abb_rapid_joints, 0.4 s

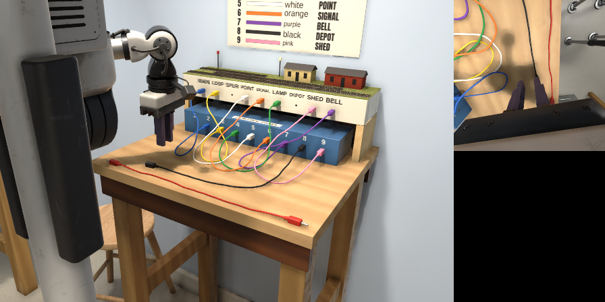R joints -87 92 82 129 -93 -95 -138, 589 150 77, 3 5 -100, -99 -10 -4, 20. Torso joints 630. Base. Camera -59 -447 407, 77 50 -38, 55 -84 1
MoveAbsJ [-86.7,91.6,82.2,129.2,-92.8,-95.5,-138.2], vmax, fine, tool0;
g_MoveTo 19.8;
Set_torso [629.8];
Set_base [0.0,0.0,0.0];

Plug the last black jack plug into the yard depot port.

MoveAbsJ [-92.2,89.3,84.6,128.2,-92.4,-95.6,-142.0], vmax, fine, tool0;
